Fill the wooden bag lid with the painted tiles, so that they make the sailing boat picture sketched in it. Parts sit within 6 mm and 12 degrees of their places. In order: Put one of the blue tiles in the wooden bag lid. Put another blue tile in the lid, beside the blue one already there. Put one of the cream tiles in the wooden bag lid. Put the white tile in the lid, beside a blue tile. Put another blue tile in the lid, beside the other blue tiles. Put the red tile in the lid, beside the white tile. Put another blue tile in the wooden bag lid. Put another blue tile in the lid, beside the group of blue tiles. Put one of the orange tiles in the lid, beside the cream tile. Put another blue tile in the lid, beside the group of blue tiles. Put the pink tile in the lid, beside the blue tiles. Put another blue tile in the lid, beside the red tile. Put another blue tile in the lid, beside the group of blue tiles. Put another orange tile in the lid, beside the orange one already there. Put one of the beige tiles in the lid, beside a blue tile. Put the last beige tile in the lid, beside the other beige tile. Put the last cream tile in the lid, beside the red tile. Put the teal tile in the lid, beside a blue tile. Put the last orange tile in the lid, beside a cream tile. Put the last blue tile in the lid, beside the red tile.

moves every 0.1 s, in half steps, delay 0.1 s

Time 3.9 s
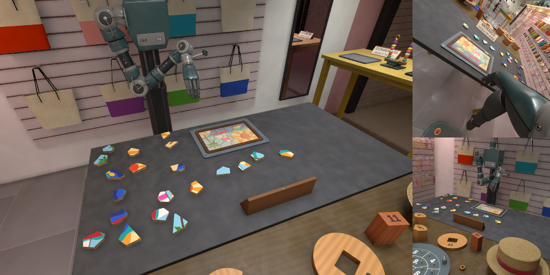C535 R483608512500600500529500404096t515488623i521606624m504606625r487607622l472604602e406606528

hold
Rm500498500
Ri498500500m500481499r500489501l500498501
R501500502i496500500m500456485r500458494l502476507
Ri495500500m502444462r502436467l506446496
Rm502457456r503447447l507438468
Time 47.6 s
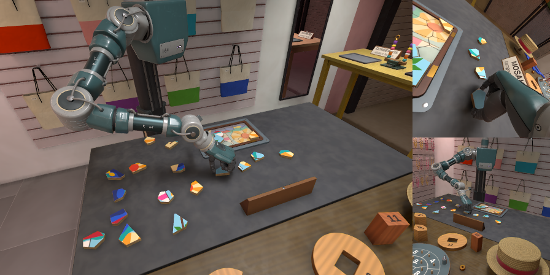C535 R514634393501600500600499504030t515514625i515574626m507544573r490540565l479539559e411562378

R504460524500496500500m500500497r500500497l501501497
R507472544500494500500m500500497r500500497
R510482577500488500500m500500497l500500498
R515486605501484502500m500500497r500500497l500500498
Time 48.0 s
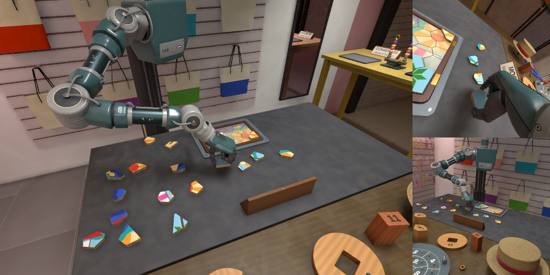C535 R514627398501600500600499507029t515514624i515573625m507544569r490540561l479540555e412562378

R517494623501482502500e542532511
R518504625500482500500m500500497r500501498l500501498e548538515
R514514616500482500500
R512518597501484502500
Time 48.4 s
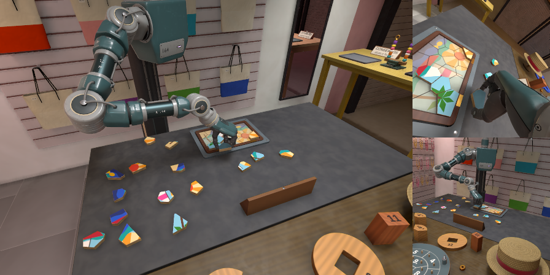C535 R518626423500600500598500520029t515514624i515573625m507544565r490540559l479540553e421570381

R508514565500490500500t501508499m500501499r500501499l500501499
R504510537
R501504515500498500500
hold
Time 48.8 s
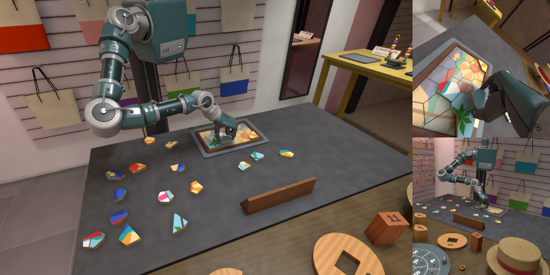C535 R519629434500600500597500526030t515514624i515573625m507545564r490541558l478541552e425574384

hold
hold
R499500503
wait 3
R501502504499502498500
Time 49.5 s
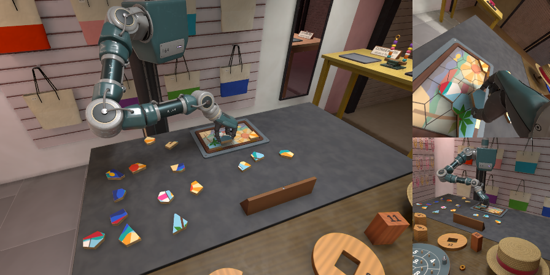C535 R519629434500600500596500527030t515514624i515573625m507545564r490541558l478541552e425574384

R503504503
R501508504
R501510504
hold
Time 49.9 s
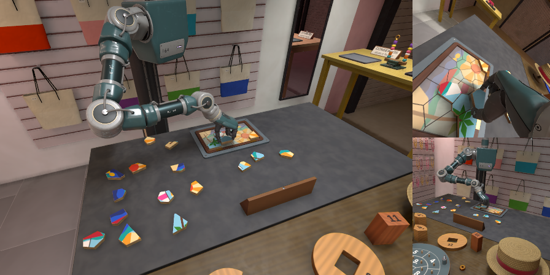C535 R520631434501600500597499526030t515514624i515573625m507545564r490541558l478541552e425575385

R501504504
R503504503497502510500
R504506505494502519500
R508506506494500525500
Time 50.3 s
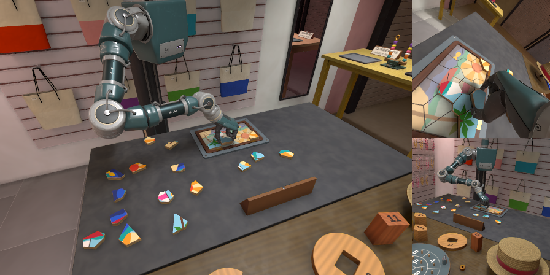C535 R520632435494600498597506525030t515514624i515573625m507545564r490541558l478541552e429576385

R508506504493500523500
R503504503494500515500
hold
R499498503
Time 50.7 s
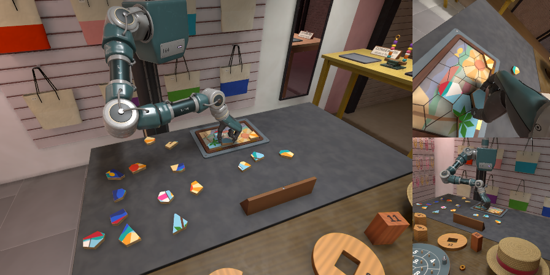C535 R521633435483598495595518525030t515514624i515573625m507545564r490541558l478541552e436576386

R501498502500500500500
hold
hold
Rt500506500i500494500r500501500
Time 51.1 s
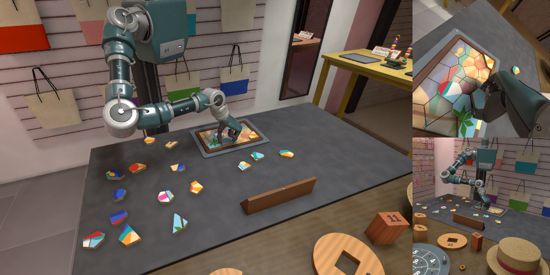C535 R521633435483598495595518525030t515514624i515573625m507545564r490541558l478541552e436576386

Rt500502500i500498500
Rt500499500i500501500r500499500
Rt500499500r500499500
Rt500498500i500502500
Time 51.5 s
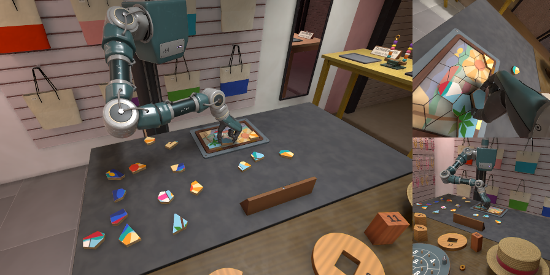C535 R521633435483598495595518525032t515512624i515575625m507545564r490541558l478541552e436576386

Rt500497500i500502500
R499494503t500495500i500507500m500500502r500500501l500499501
R499488503i500509500m500499505r500500503l501498503
R499476503t500499500m500500506r500499504l501498503
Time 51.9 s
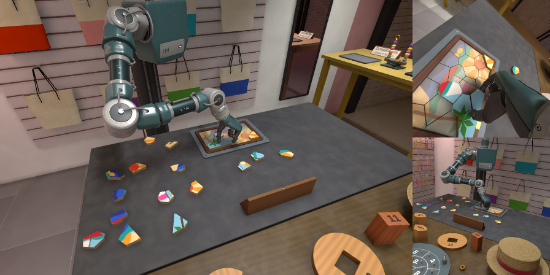C535 R520632435483598495595518525039t515508624i515581625m507544566r490541559l478540553e436575385

R496466499500498500500m500500506l500499505
R481468483500494500500m500500505
R461478461499488498500m500499504r500500502l500500503
R432484432501482497500
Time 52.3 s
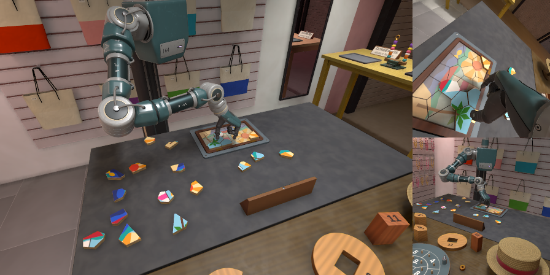C535 R517626430484599494594517529040t515509624i515585625m507544573r490540562l478539558e431571382

R410484410503474497500r500500502l501500502
R398484395502470495500r500500502
R397486392502470495500
R398490394502470495500r500500502
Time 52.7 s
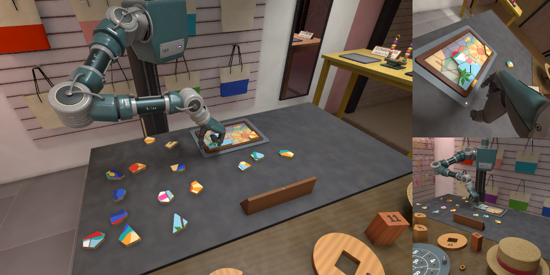C535 R497623410488599493587514547040t515509624i515585625m507543574r491540565l479539559e406554376

R398494394503470497500
R398498395503470497500
R398498395503470497500
R398500394503470497500
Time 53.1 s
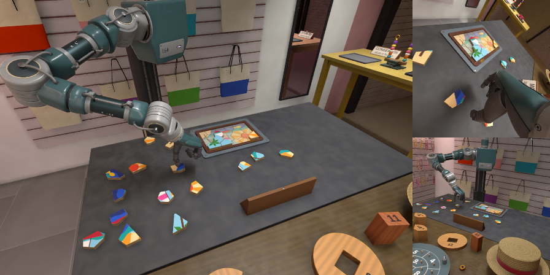C535 R476623387493599493576510565040t515509624i515585625m507543574r491540566l479539560e388540378

R398504394503468497500
R397506392503468497500
R395510390503468497500
R394512388503466497500
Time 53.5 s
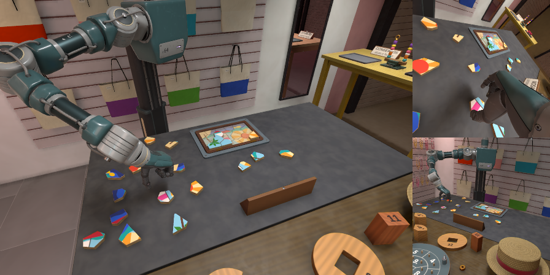C535 R454624364497600495560506580040t515509624i515585625m507543574r491540566l479539560e383535380

R393514391504466499500e522518490
R398516395504468499500e538528483
R404520400504470499500
R415520413502474499500
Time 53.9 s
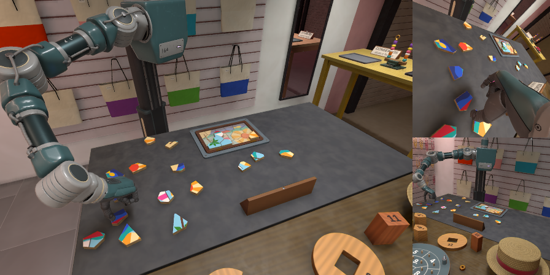C535 R433628341500600498541502591040t515509624i515585625m507543574r491540566l479539560e389540378

R428518427503478501500
R449514450501482502500
R472510474501488502500
R489504491
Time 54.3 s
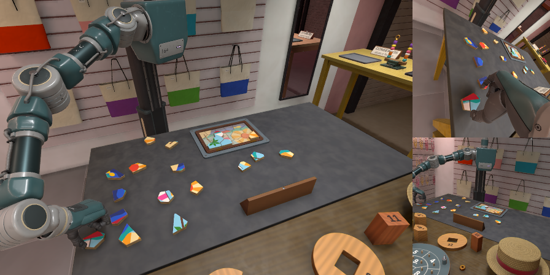C535 R422631329501600500530499595040t515509624i515585625m507543574r491540566l479539560e401548375

hold
R499498504
hold
hold
hold
